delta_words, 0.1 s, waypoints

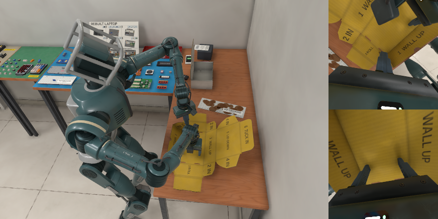R 55 1083 767, 2 99 14, 98 0 -17, 79. L 42 985 900, 10 99 -3, -94 8 -34, 0. Base. Camera 1099, -6 70 71, 100 8 0

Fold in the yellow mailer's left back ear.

R left 2 down 8 away 1 tipaway 0 open 1 L right 45 up 3 away 23 tipaway 0 B500500500
